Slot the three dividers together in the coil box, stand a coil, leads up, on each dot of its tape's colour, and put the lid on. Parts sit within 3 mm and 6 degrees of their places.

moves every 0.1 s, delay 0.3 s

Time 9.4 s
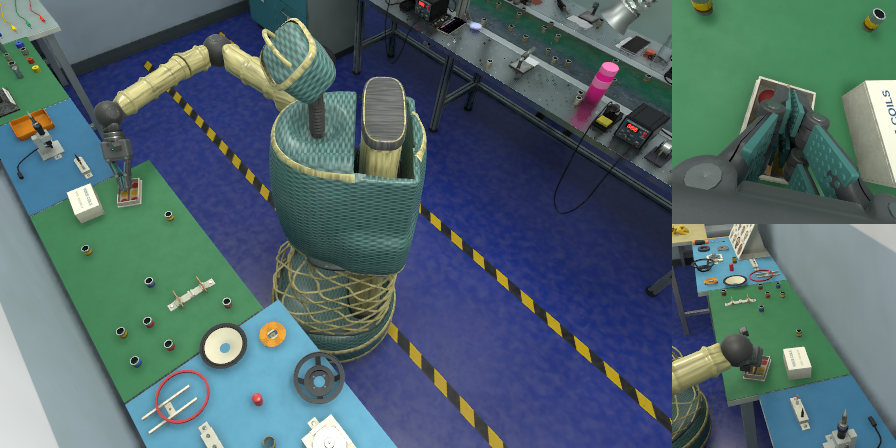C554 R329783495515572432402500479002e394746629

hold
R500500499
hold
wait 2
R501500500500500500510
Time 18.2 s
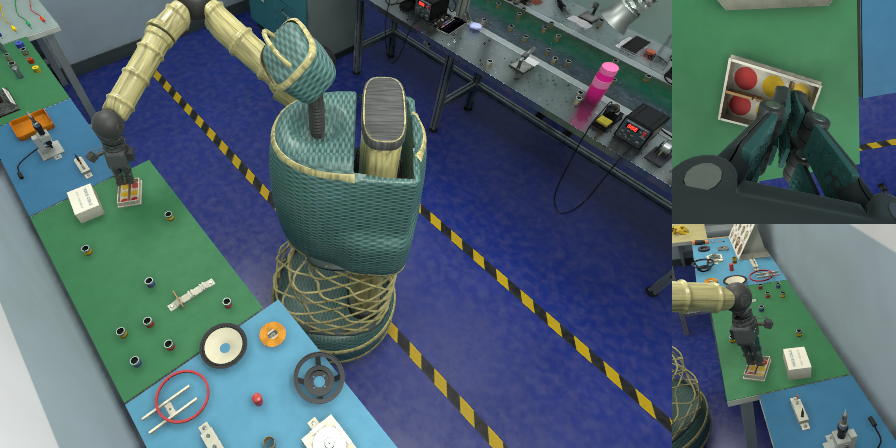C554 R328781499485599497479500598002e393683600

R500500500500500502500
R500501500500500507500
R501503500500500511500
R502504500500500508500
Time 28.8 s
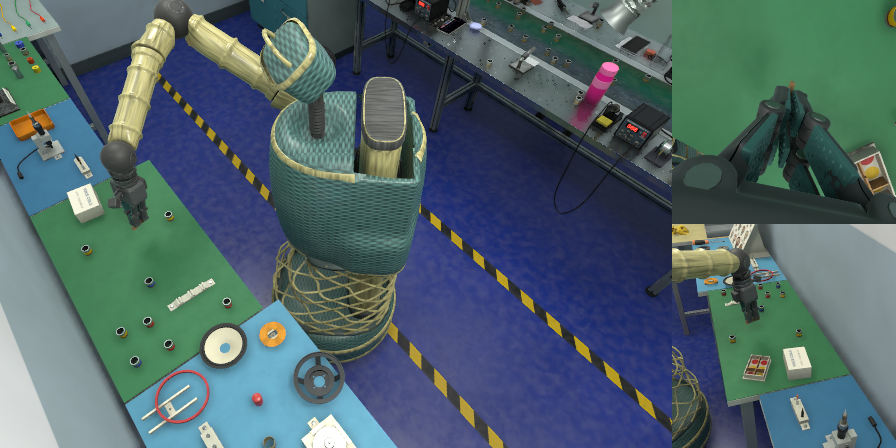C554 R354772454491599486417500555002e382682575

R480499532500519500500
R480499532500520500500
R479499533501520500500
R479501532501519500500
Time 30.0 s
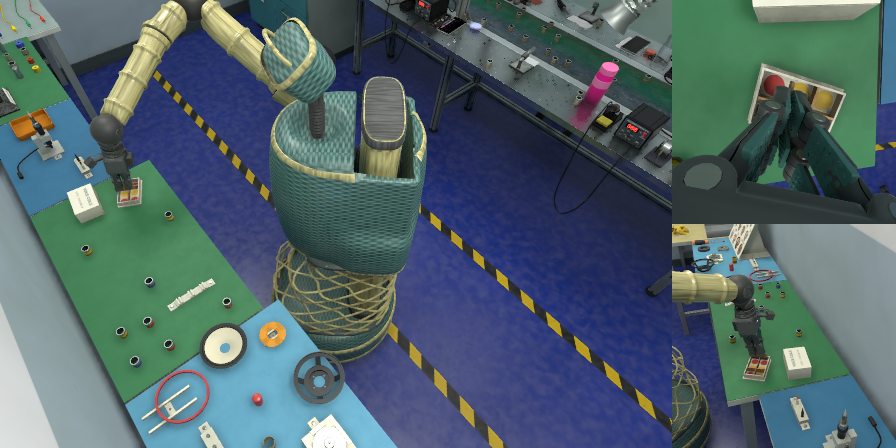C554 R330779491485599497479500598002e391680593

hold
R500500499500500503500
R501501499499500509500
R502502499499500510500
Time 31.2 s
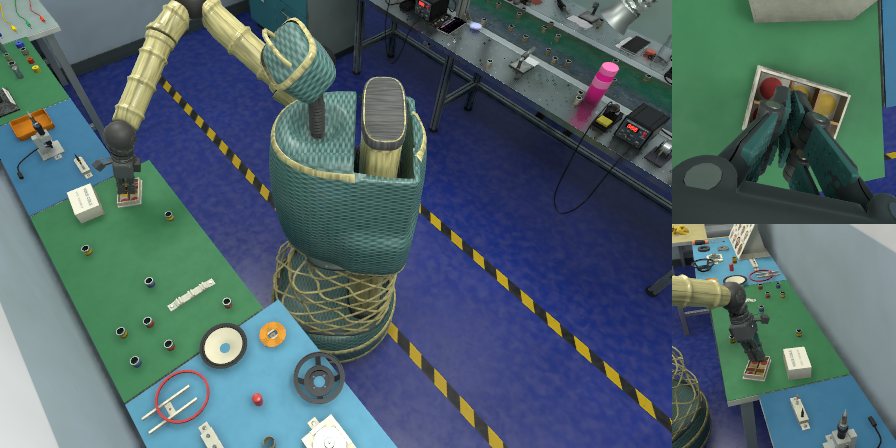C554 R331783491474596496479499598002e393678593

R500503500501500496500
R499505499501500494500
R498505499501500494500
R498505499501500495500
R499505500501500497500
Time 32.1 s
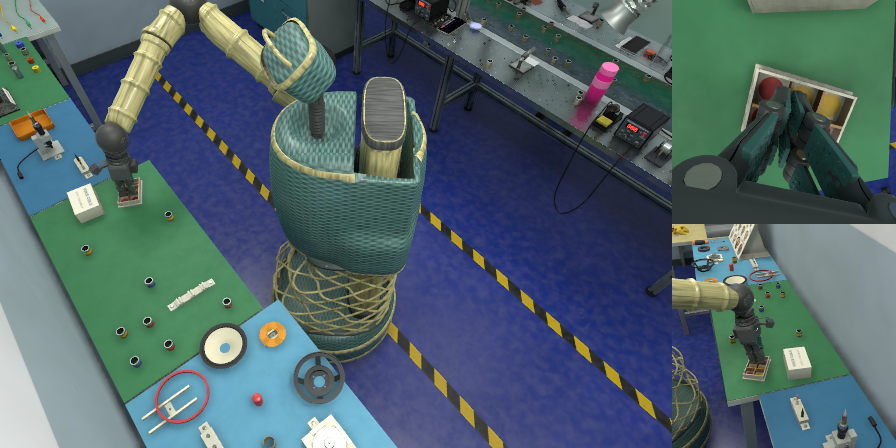C554 R331786491484599498479499598002e390681592

R500507499
R500509500
R499500500
R500500500
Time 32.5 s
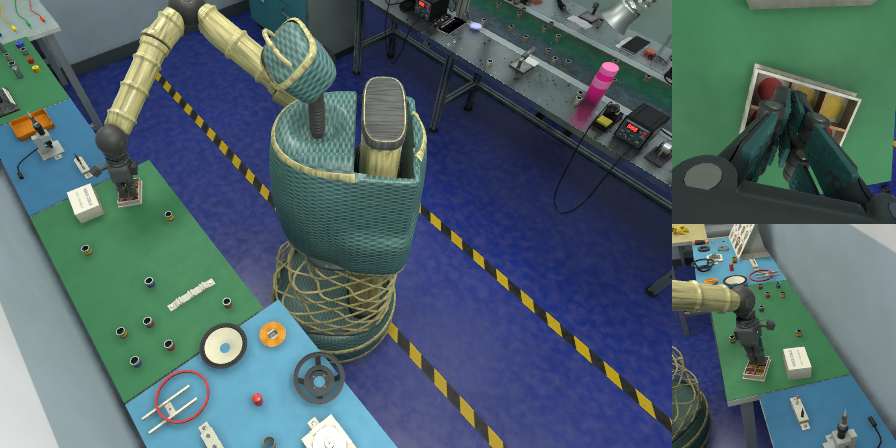C554 R330788491485599498479498598002e389682591

hold
hold
R500501499
hold
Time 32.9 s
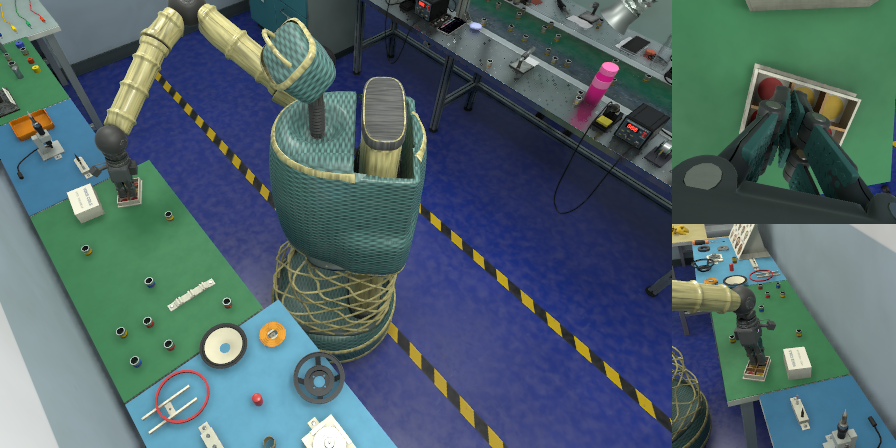C554 R330788491485599498479499598002e389682591

R500500500
hold
hold
hold
hold
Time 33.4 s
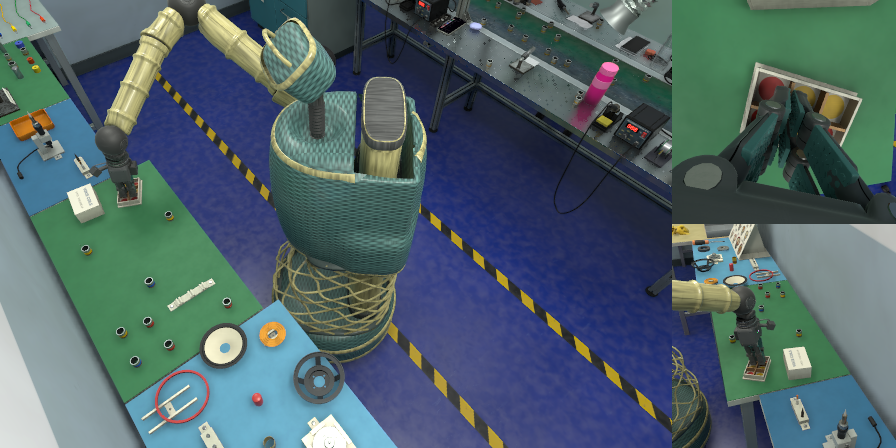C554 R330788491485599498479499598002e389682591

R500500499500500500510
R500500499500500500507
hold
hold
R500495500
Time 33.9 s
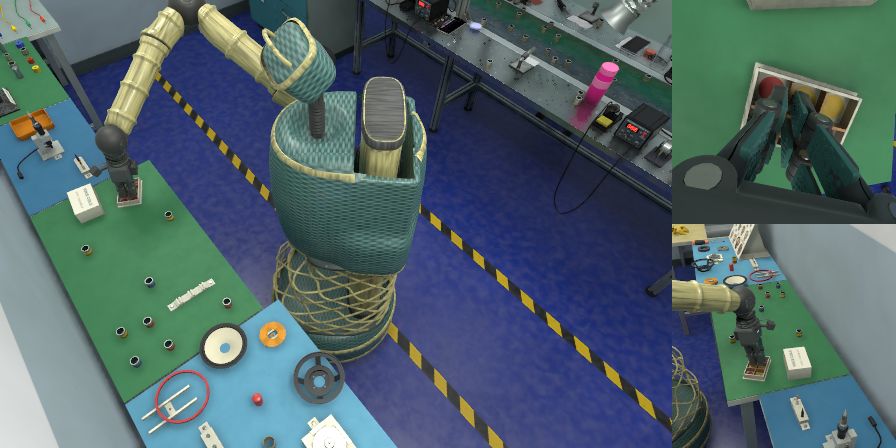C554 R330788491485599498479499598014e389682591

R500484500
R503474495499499501500
R507468484498496502500
R511472472497492503528
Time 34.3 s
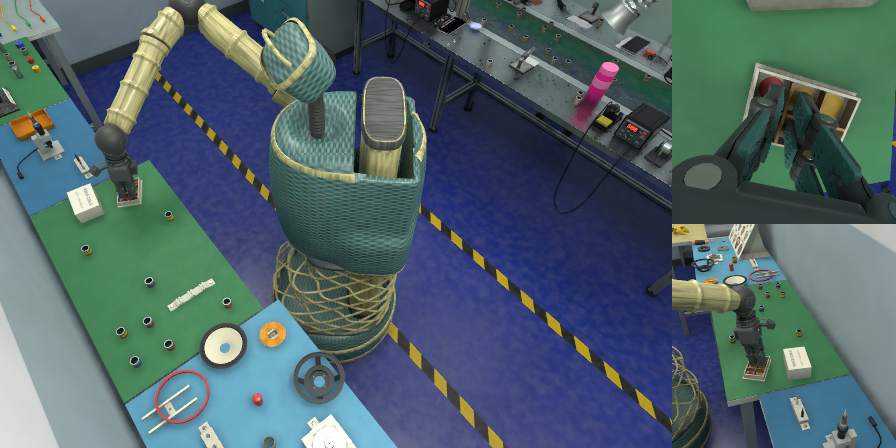C554 R330786491485599498479499598013e389682591

R515483459495489504500
R518494452494487505500
R518499450494486506500
R519499449494486506500
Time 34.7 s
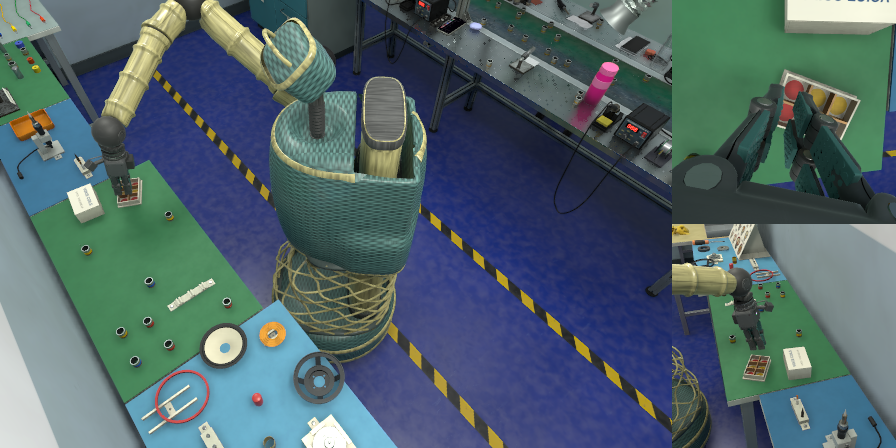C554 R334774482481598493471501596018e392677590

R520499449493486506500
R519499449493486506500
R519499450493486506500
R520499449493486506500
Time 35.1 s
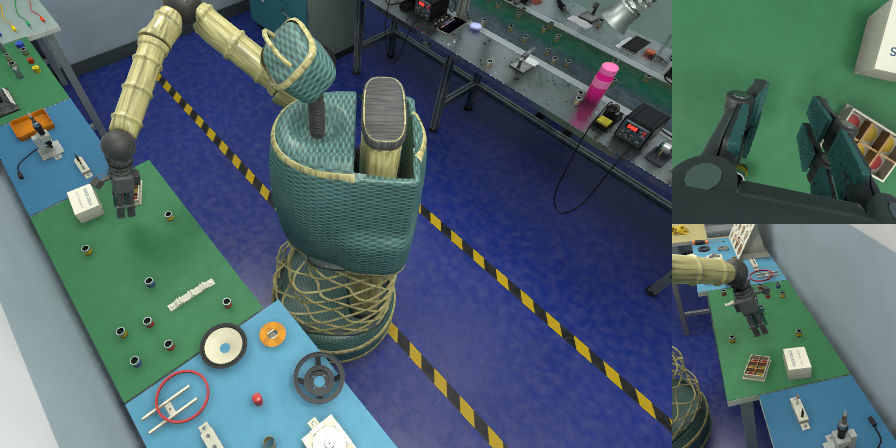C554 R342773461476595481452506588041e389676581

R520499449493486506500
R519499449493485506500
R519499449493486506500
R519499449493486506500
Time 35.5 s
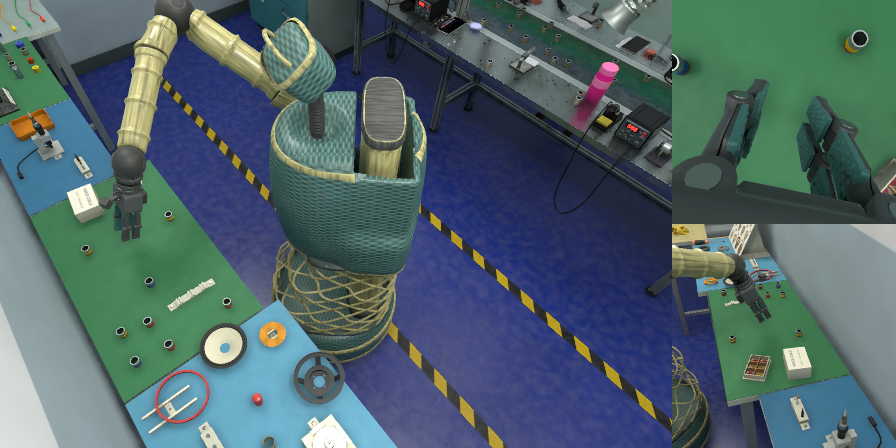C554 R350773439473590467435508575041e385676571

R520499449493486506500
R520500449493486506500
R520499449493486506500
R519499449493486506500
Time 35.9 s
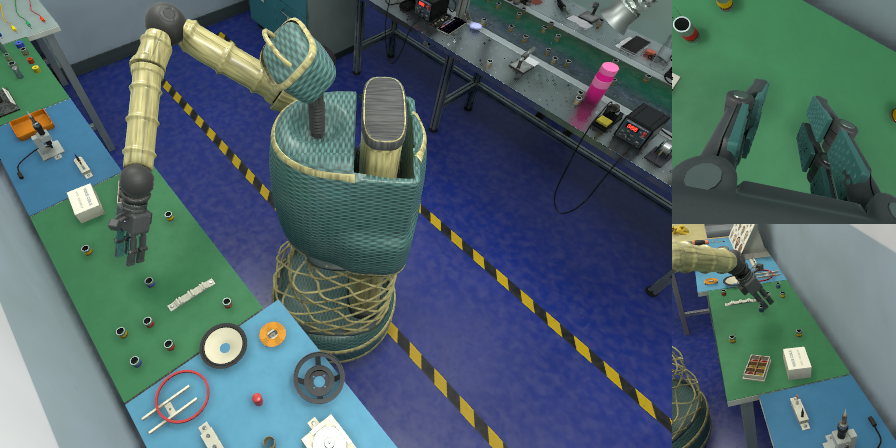C554 R358772417474584453420508559041e381678558

R519499450493485506500
R519499450493486506500
R518499452494487506500
R515502460495489505500
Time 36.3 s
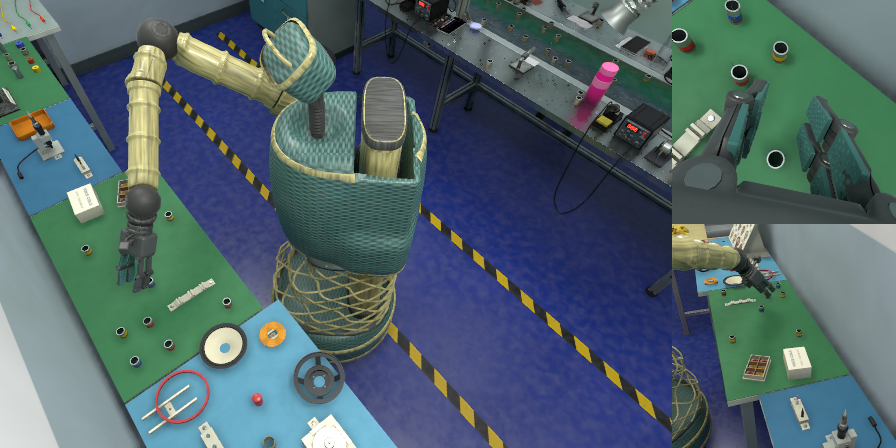C554 R366772396478577441409505541041e377682544

R510508475496493503500
R505510488497496501500
R501506496
hold
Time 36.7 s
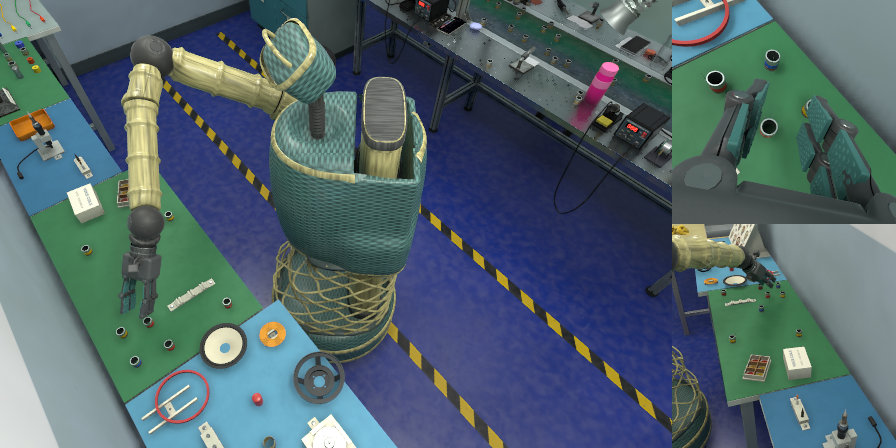C554 R373772377483571432403500524041e375687530

hold
R500500500
R500504500
R500512500
R500518500
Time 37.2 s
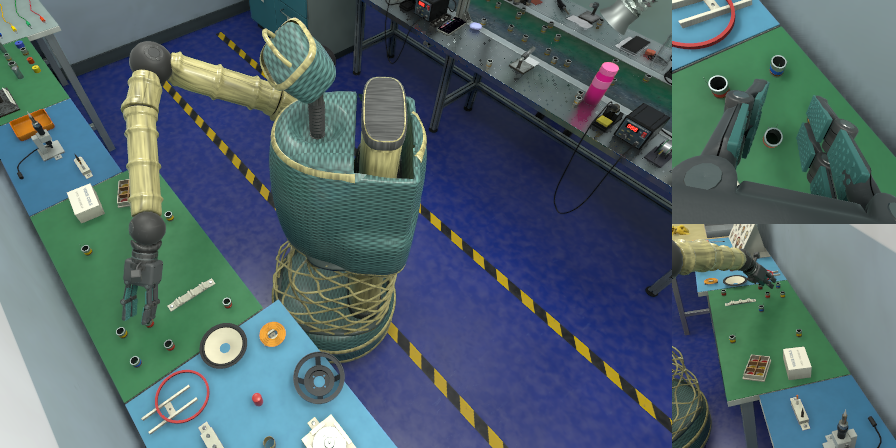C554 R374775375485570430402500522041e373690527

R500519500
R501515500
R501508500
R500502500
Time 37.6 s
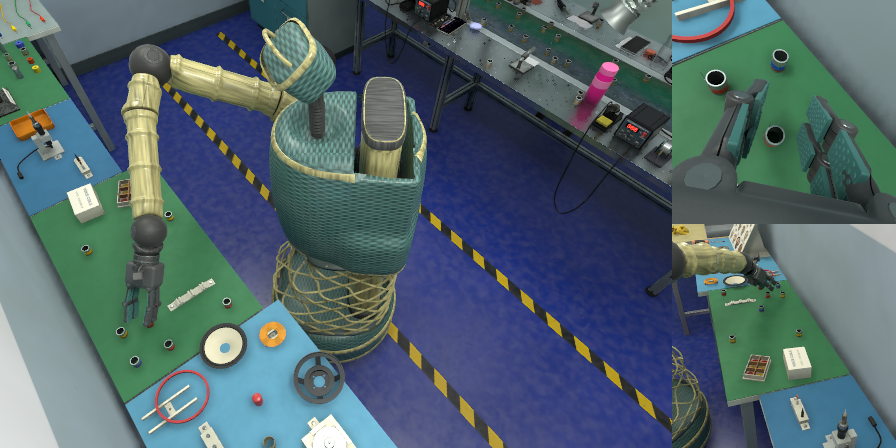C554 R374779375485570430402500522041e372692527

hold
R500499500500500500477
hold
hold
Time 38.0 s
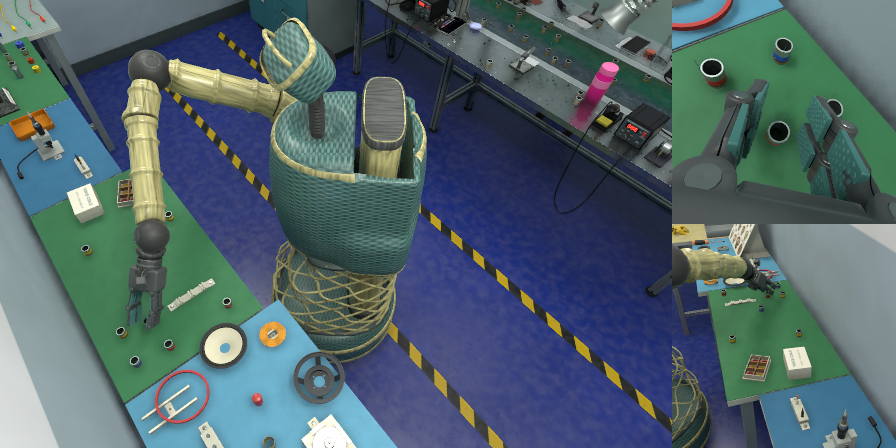C554 R374783375485570430402500522041e371695526

hold
hold
hold
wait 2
R500495500
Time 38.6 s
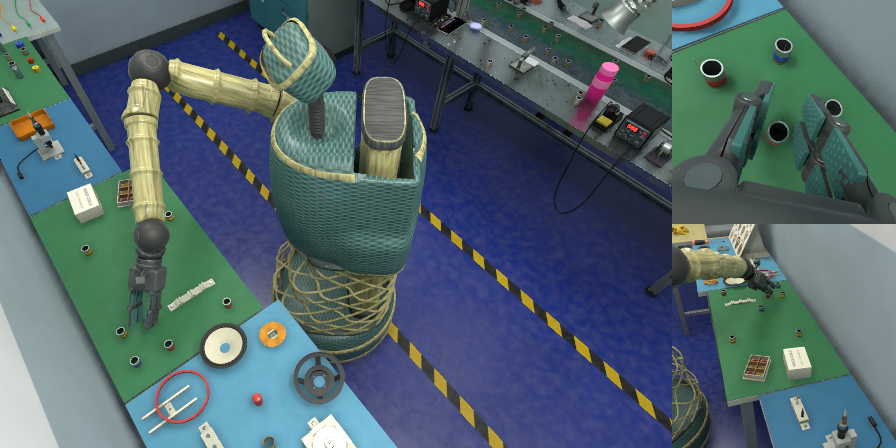C554 R374783375485570430402500522022e371695526

R500483500
R498471504
R495463512500502500500
R490467524500505500500
R484479537500508500500
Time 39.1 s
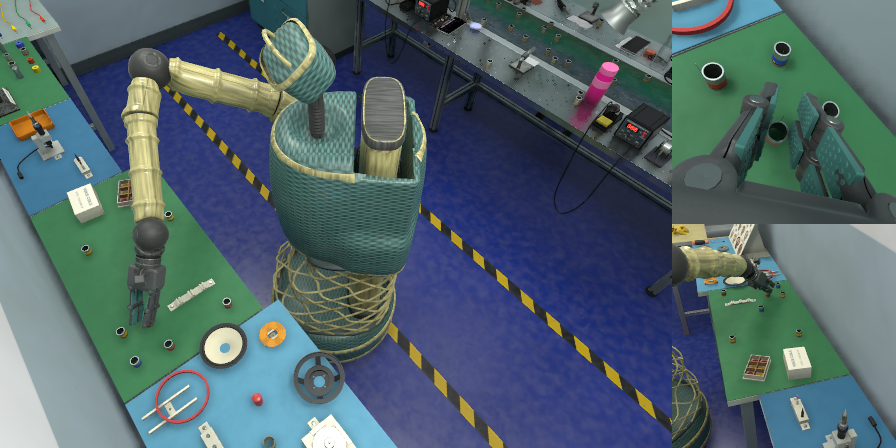C554 R374780375485570430402500522022e372693526

R479491545500509500500
R477498549500510500500
R478500549500510500500
R478500549501510500500
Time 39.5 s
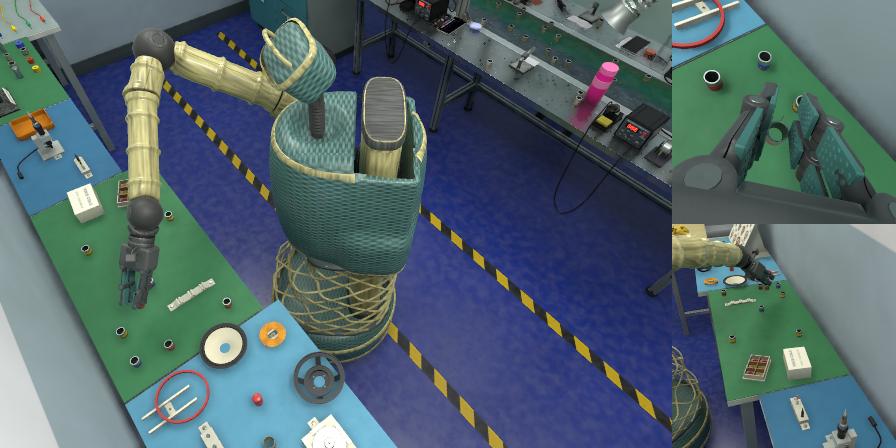C554 R370767385480570431404500528022e376684537

R478500549501510500500e505501542
R478500548501510500500
R478501549500510500500
R478500549500510500500
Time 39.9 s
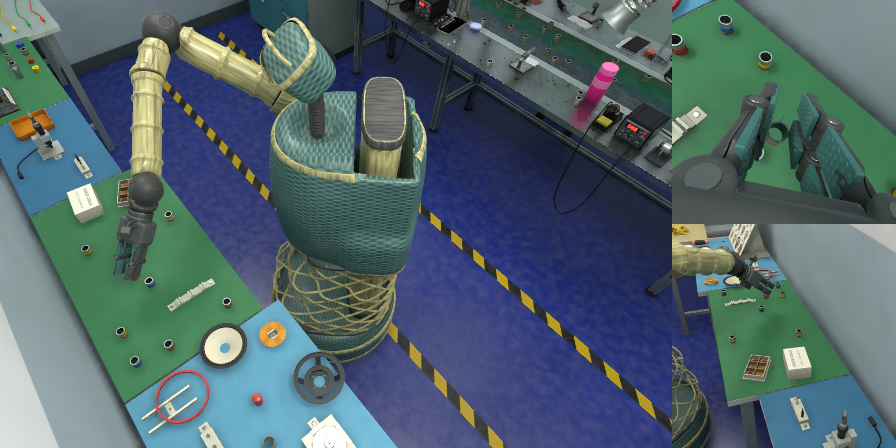C554 R361767406470570435409500542022e378682556

R478500548501511500500
R478500548501511500500
R478500549501510500500
R478500549500510500500
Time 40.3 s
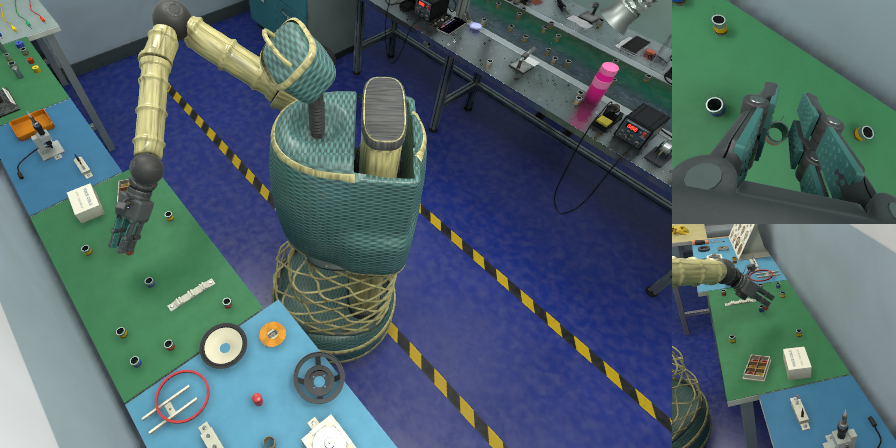C554 R351767427461570440416500555022e381684575

R477500549500510500500
R478500548500510500500
R478500549501510500500
R478500549501511500500
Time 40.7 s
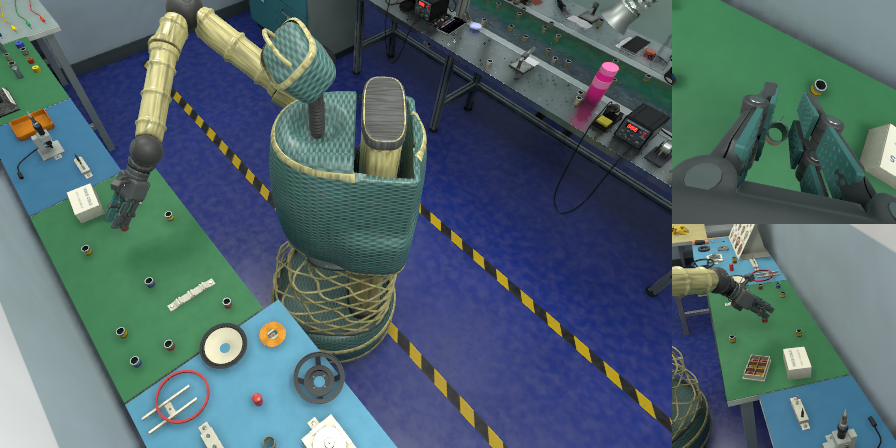C554 R342767449452570447426500567022e387684591

R479502547501510500500e515508530
R481506543500509500500
R484512534500507500500
R491518520500505500500
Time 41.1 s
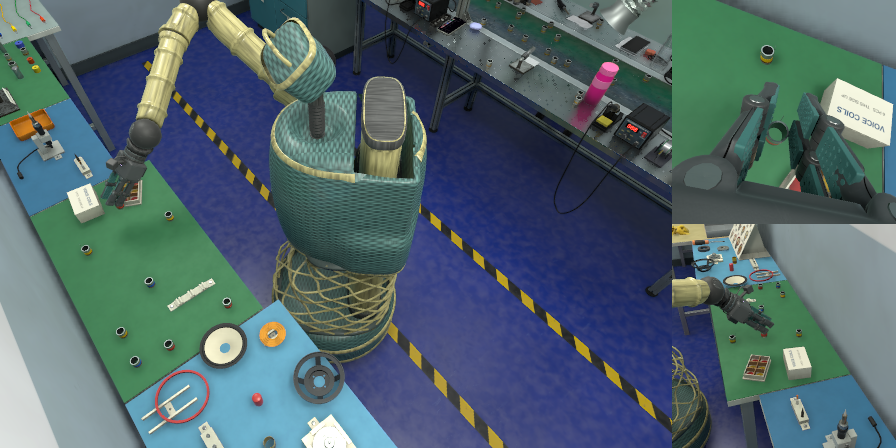C554 R332767470445570455437500577022e395686606

R497518507
R499513501
R500506500
hold
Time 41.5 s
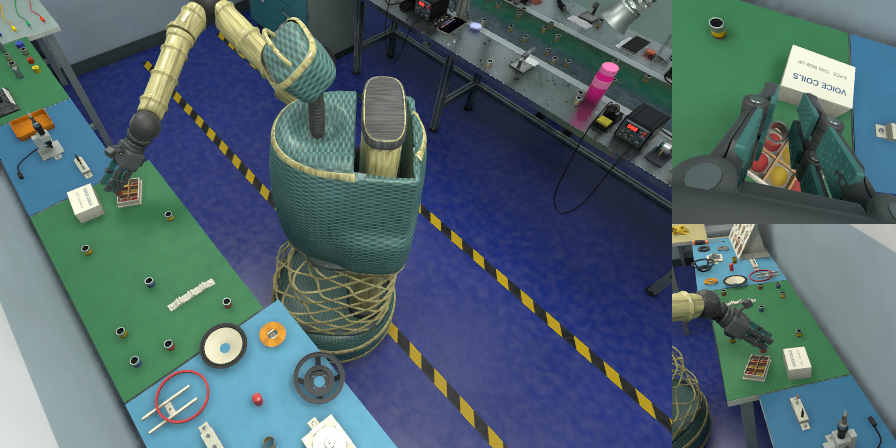C554 R326771485441570460445501583022e398692615

hold
hold
hold
R500510499
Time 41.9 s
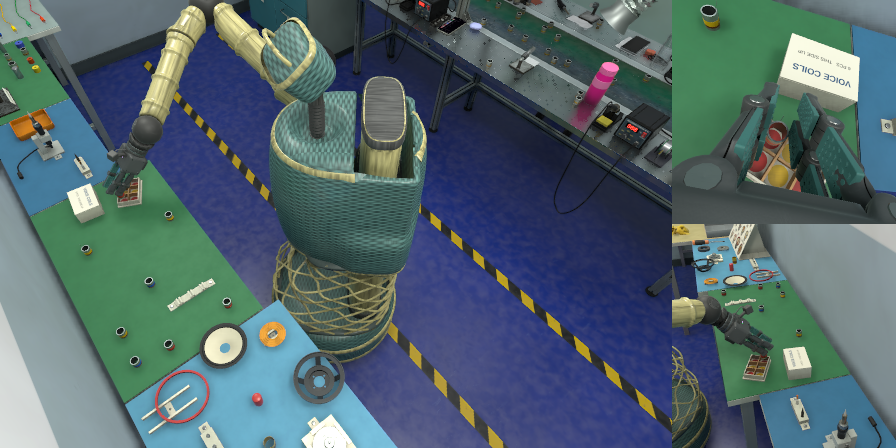C554 R326775485440570461445500584022e397694615

R500520499
R499520500
R500512500500500500510
R501504500500500500507
hold
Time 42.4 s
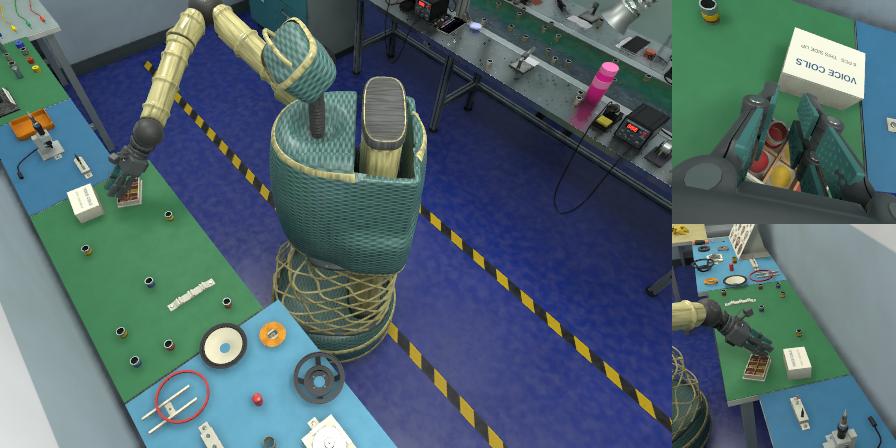C554 R326779485440570461445500584022e396696615

hold
hold
hold
hold
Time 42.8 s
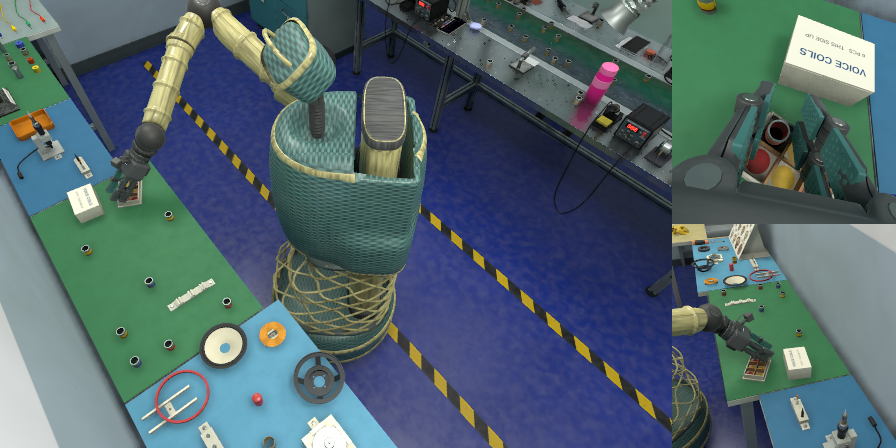C554 R326782485440570461445500584029e394699615

R500490500
R501480499
R506475497
R512477494500500500512
R524486490501500499500
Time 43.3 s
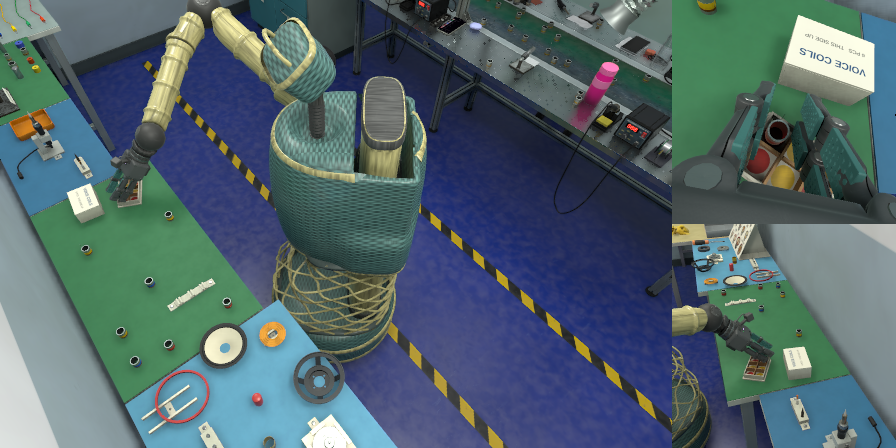C554 R326781485440570461445501584029e395698615

R536494485
R544499482501500499500
R546500481501500499500
R546500481501500498500
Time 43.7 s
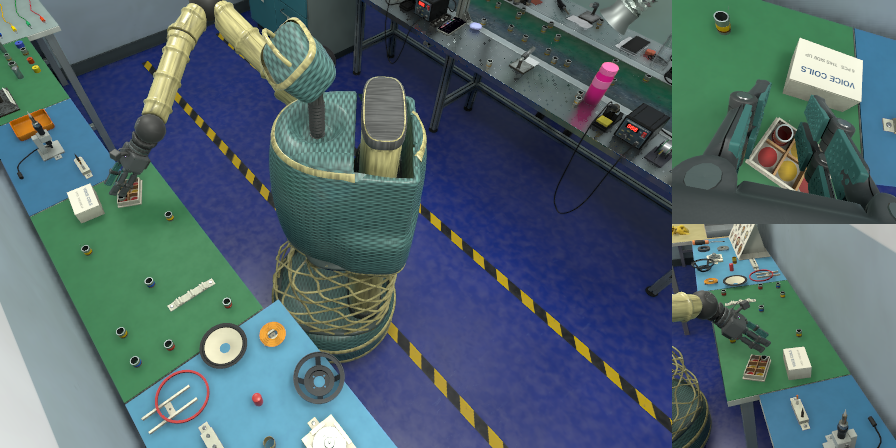C554 R331772483441570461445500584041e398691614

R545500481e494491483
R543501482501500499500e493492481
R538502484501500499500
R527506488
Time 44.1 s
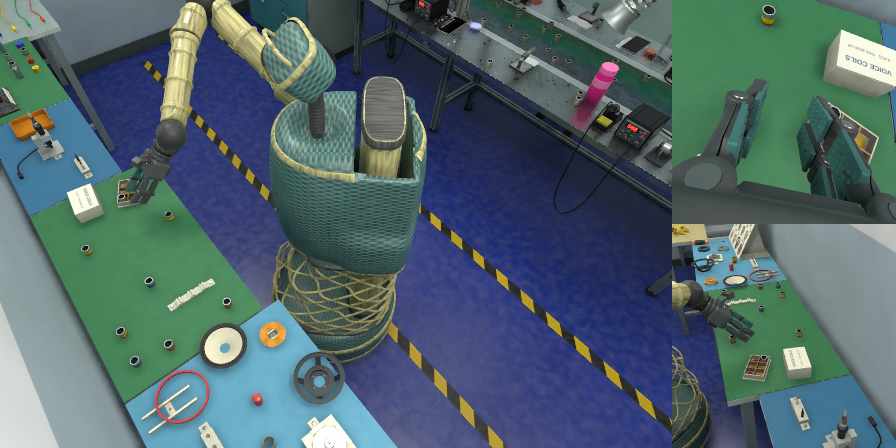C554 R351772475442572462446500584041e397686609

R515510493500499499500
R506509498
hold
hold
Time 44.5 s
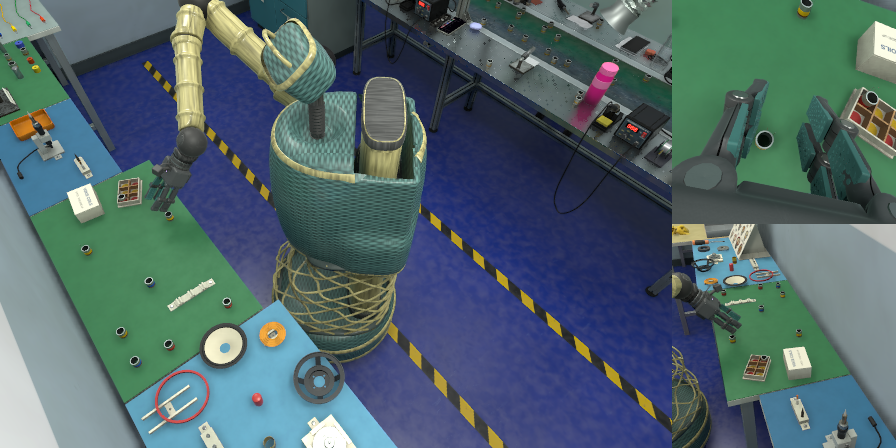C554 R366773468442573463446500584041e394683600

hold
R499508500
R499516499
R500519499
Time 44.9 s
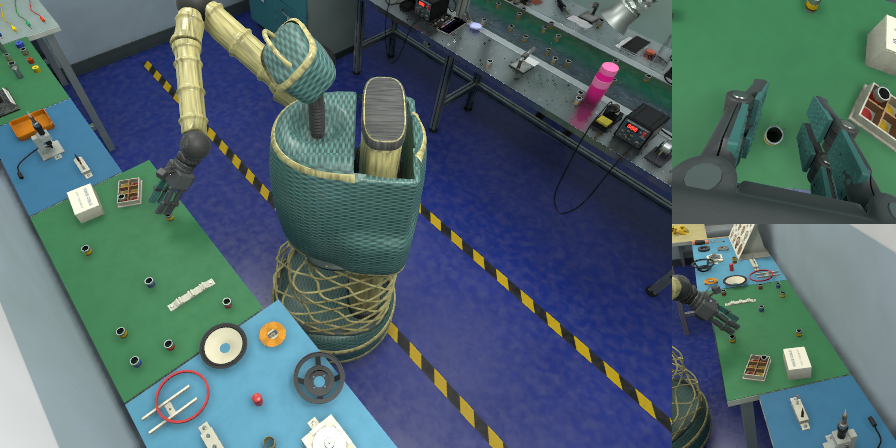C554 R368775468443573462445500584041e392684600

R500516499
R501510500
hold
hold
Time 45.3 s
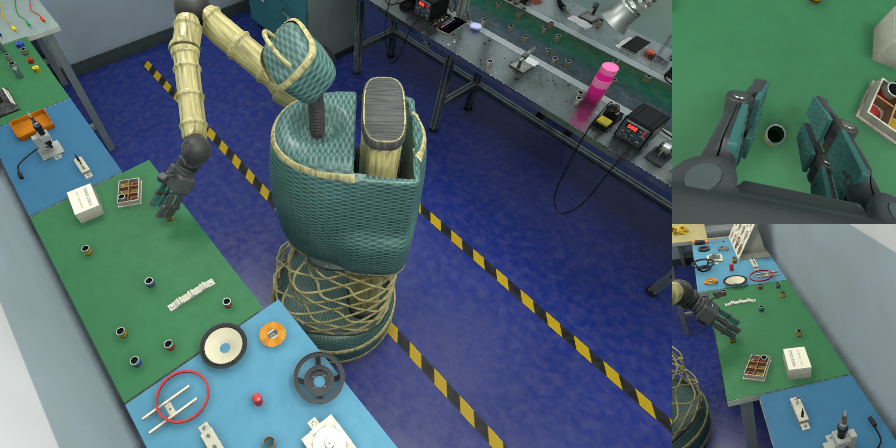C554 R368780468443573462445500584041e389688599

R500500499500500500477
hold
hold
hold
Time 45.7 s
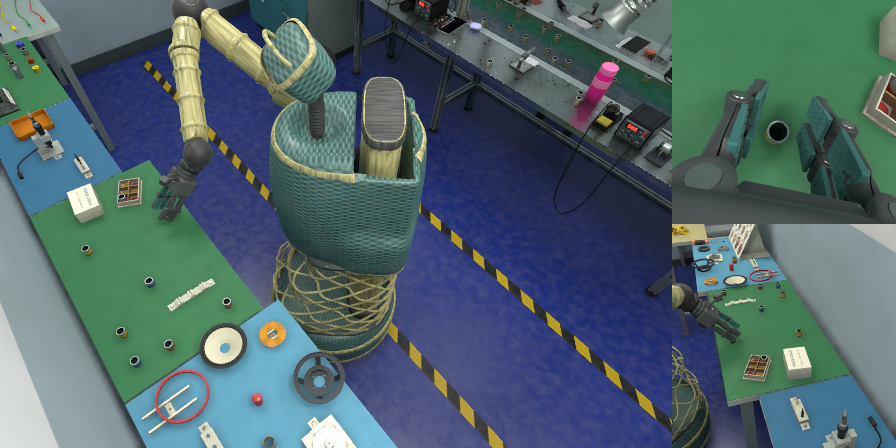C554 R368783468443573462445500584041e388690598

R500498500
R500488500
R499476501
R493466504501498500500
